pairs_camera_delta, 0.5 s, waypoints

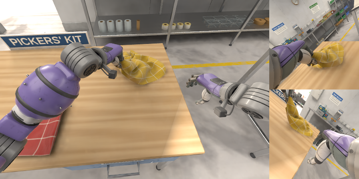R 237 14 508, -8 40 91, -26 -89 37, 59, tips 15 10 124, 21 84 125, 4 84 125, -13 85 121. L -61 -103 531, 14 31 94, -36 90 -24, 0, tips 14 -44 125, 22 -51 126, 4 -47 125, -13 -47 122. Base. Head -5 52. Camera 1295, 0 -62 -79

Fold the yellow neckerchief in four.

R: position x=+0 y=+0 z=+0 rotation rx=+0.1 ry=+0.1 rz=+0.1 grip=-1 thumb thumb_x=+0 thumb_y=+0 thumb_z=+0 index index_x=+0 index_y=+0 index_z=+0 middle middle_x=+0 middle_y=+0 middle_z=+0 | L: position x=-38 y=-8 z=-62 rotation rx=+5.5 ry=+5.0 rz=+2.0 grip=+1 thumb thumb_x=+7 thumb_y=-43 thumb_z=-24 index index_x=-4 index_y=+27 index_z=-14 middle middle_x=+1 middle_y=+12 middle_z=-7 ring ring_x=+0 ring_y=+0 ring_z=+0 | base forward=+0 left=+0 turn_left=+0.0 | head pan=-0.2 tilt=-0.1
